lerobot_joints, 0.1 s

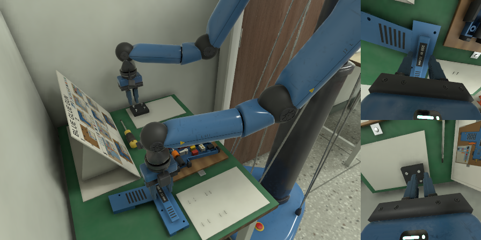R joints 15 20 76 0 -96 69, 545 -338 862, 0 0 -100, 99 11 0, 18. L joints -10 24 63 0 -87 106, 566 127 822, 0 0 -100, -99 -10 0, 42. Torso joints 752. Base. Camera 661 542 1432, -28 -73 -62, -93 37 -1
{"right_j1.pos": 14.8, "right_j2.pos": 20.3, "right_j3.pos": 75.7, "right_j4.pos": 0.1, "right_j5.pos": -96.1, "right_j6.pos": 69.1, "right_grip.pos": 19, "left_j1.pos": -10.3, "left_j2.pos": 23.7, "left_j3.pos": 63.4, "left_j4.pos": 0.1, "left_j5.pos": -87.3, "left_j6.pos": 106.1, "left_grip.pos": 45, "t1.pos": 751.9, "forward.pos": 0.0, "left.pos": 0.0, "turn_left.pos": 0.0}

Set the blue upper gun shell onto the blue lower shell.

{"right_j1.pos": 14.8, "right_j2.pos": 20.3, "right_j3.pos": 75.8, "right_j4.pos": 0.1, "right_j5.pos": -96.1, "right_j6.pos": 69.1, "right_grip.pos": 19, "left_j1.pos": -10.3, "left_j2.pos": 24.1, "left_j3.pos": 60.5, "left_j4.pos": 0.1, "left_j5.pos": -84.7, "left_j6.pos": 106.1, "left_grip.pos": 45, "t1.pos": 752.0, "forward.pos": -0.1, "left.pos": 0.0, "turn_left.pos": 0.0}
